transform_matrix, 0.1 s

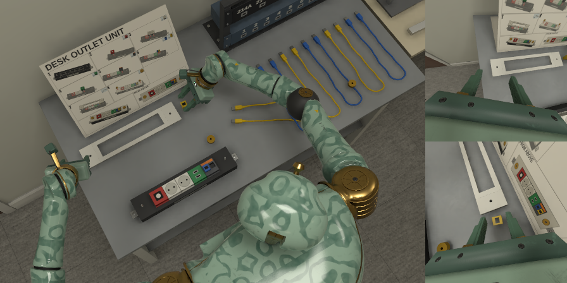R 634 -66 42, 9 59 -80, 99 -15 0, 42. L 577 325 162, 54 -19 -82, -34 -94 -1, 59. Base. Camera 34 164 1430, 29 -16 -94, -50 -86 -1
right matrix: 0.121 0.989 0.087 0.634 0.793 -0.149 0.590 -0.066 0.597 -0.002 -0.802 0.042; gripper: 0.042
left matrix: 0.766 -0.342 0.545 0.577 -0.284 -0.940 -0.191 0.325 0.577 -0.008 -0.816 0.162; gripper: 0.059
base: 0.000 0.000 0.000

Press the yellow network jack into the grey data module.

right matrix: 0.120 0.989 0.090 0.635 0.793 -0.150 0.590 -0.064 0.597 0.000 -0.802 0.036
left matrix: 0.766 -0.342 0.545 0.577 -0.283 -0.940 -0.191 0.325 0.578 -0.008 -0.816 0.162
